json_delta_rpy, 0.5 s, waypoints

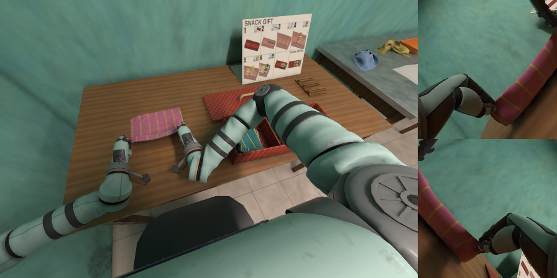R 470 -31 74, 77 0 -64, 64 10 77, 0, tips 12 33 105, 17 44 106, 3 42 106. L 467 173 72, 77 0 -64, -64 11 -76, 0, tips 11 -32 105, 14 -42 105, 3 -41 105. Base. Head -17 52. Camera 133 -22 543, 48 -18 -86, -29 -96 4

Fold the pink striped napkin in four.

{"right": {"position": {"x": -6.6, "y": 2.1, "z": -2.2}, "rotation": {"roll": -1.3, "pitch": 1.1, "yaw": 1.3}, "thumb": {"thumb_x": 2.2, "thumb_y": 18.3, "thumb_z": -6.7}, "index": {"index_x": -0.6, "index_y": -11.7, "index_z": -4.9}, "middle": {"middle_x": 1.1, "middle_y": -4.9, "middle_z": -2.7}}, "left": {"position": {"x": -5.9, "y": 1.8, "z": -1.3}, "thumb": {"thumb_x": 3.4, "thumb_y": -17.4, "thumb_z": -6.5}, "index": {"index_x": 1.6, "index_y": 11.1, "index_z": -4.7}, "middle": {"middle_x": 0.5, "middle_y": 4.4, "middle_z": -2.3}}, "base": {"forward": -0.2, "left": 0.5, "turn_left": 0.0}}
